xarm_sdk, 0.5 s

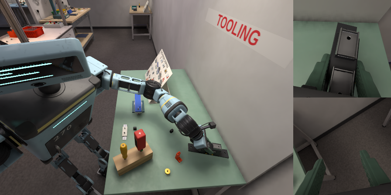R 437 -340 1184, 63 10 -77, 17 -99 1, 58. L 750 264 942, 66 20 -73, 29 -96 0, 40. Base. Camera 619 -203 1590, -34 67 -66, 89 46 1
right.set_servo_cartesian([436.7, -339.5, 1183.8, 179.3, -39.9, 10.2])
right.set_gripper_position(449)
left.set_servo_cartesian([749.5, 263.9, 941.5, -180.0, -43.5, 16.7])
left.set_gripper_position(308)
base.move(0.0, 0.0, 0.0)

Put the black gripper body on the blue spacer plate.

right.set_servo_cartesian([436.2, -339.8, 1183.7, 179.2, -39.9, 10.1])
left.set_servo_cartesian([715.3, 231.0, 982.9, -180.2, -43.7, -4.5])
left.set_gripper_position(231)
base.move(-0.1, 0.1, 0.0)
